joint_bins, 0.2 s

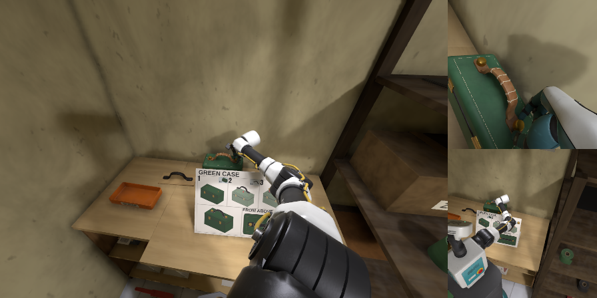R joints 11 58 61 48 -49 14, 407 -715 946, 0 0 -100, 82 -57 0, 10, tips 15 30 124, 16 64 125, 7 45 63, -10 43 56, -22 42 51. Torso joints 451. Base. Head -54 37. Camera 41 -78 1568, 47 -65 -60, -81 -58 0

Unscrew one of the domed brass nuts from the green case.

136 115 130 73 105 202 30 128 128 128 128 128 128 128 128 130 128 127 130 128 128 129 128 128 128 128 128 128
